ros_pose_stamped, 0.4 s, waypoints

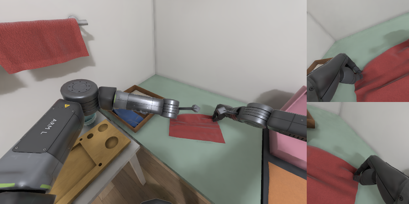R 596 -230 800, 11 15 -98, 99 5 12, 0, tips 15 38 126, 16 52 126, 7 44 74, -10 40 66, -21 39 59. L 586 -16 800, 13 -14 -98, -99 -5 -12, 0, tips 15 -37 126, 16 -52 126, 7 -43 70, -10 -40 63, -21 -39 56. Base. Head 12 32. Camera 171 16 1262, 73 17 -66, 20 -98 -4
right_pose: {position: {x: 0.5960, y: -0.2297, z: 0.7995}, orientation: {x: -0.683, y: -0.724, z: -0.091, w: 0.012}}
right_gripper: {position: 0.0000}
right_thumb: {thumb_x: 0.0146, thumb_y: 0.0380, thumb_z: 0.1259}
right_index: {index_x: 0.0165, index_y: 0.0521, index_z: 0.1258}
right_middle: {middle_x: 0.0067, middle_y: 0.0435, middle_z: 0.0739}
right_ring: {ring_x: -0.0099, ring_y: 0.0402, ring_z: 0.0658}
right_little: {little_x: -0.0215, little_y: 0.0388, little_z: 0.0595}
left_pose: {position: {x: 0.5862, y: -0.0157, z: 0.7998}, orientation: {x: 0.719, y: -0.688, z: 0.095, w: 0.008}}
left_gripper: {position: 0.0000}
left_thumb: {thumb_x: 0.0147, thumb_y: -0.0373, thumb_z: 0.1255}
left_index: {index_x: 0.0164, index_y: -0.0522, index_z: 0.1257}
left_middle: {middle_x: 0.0066, middle_y: -0.0432, middle_z: 0.0704}
left_ring: {ring_x: -0.0098, ring_y: -0.0404, ring_z: 0.0625}
left_little: {little_x: -0.0206, little_y: -0.0392, little_z: 0.0559}
base: {forward: 0.0000, left: 0.0000, turn_left: 0.000}
head: {pan: 0.202, tilt: 0.550}

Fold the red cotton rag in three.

right_pose: {position: {x: 0.5930, y: -0.2293, z: 0.7997}, orientation: {x: -0.683, y: -0.724, z: -0.091, w: 0.013}}
right_thumb: {thumb_x: 0.0165, thumb_y: 0.0539, thumb_z: 0.1209}
right_index: {index_x: 0.0193, index_y: 0.0387, index_z: 0.1210}
right_middle: {middle_x: 0.0067, middle_y: 0.0435, middle_z: 0.0714}
right_ring: {ring_x: -0.0099, ring_y: 0.0402, ring_z: 0.0633}
right_little: {little_x: -0.0205, little_y: 0.0394, little_z: 0.0564}
left_pose: {position: {x: 0.5835, y: -0.0158, z: 0.7995}, orientation: {x: 0.719, y: -0.688, z: 0.095, w: 0.008}}
left_thumb: {thumb_x: 0.0158, thumb_y: -0.0530, thumb_z: 0.1206}
left_index: {index_x: 0.0185, index_y: -0.0384, index_z: 0.1214}
left_middle: {middle_x: 0.0066, middle_y: -0.0432, middle_z: 0.0664}
left_ring: {ring_x: -0.0097, ring_y: -0.0408, ring_z: 0.0582}
left_little: {little_x: -0.0206, little_y: -0.0393, little_z: 0.0533}
base: {forward: 0.0001, left: 0.0001, turn_left: 0.000}
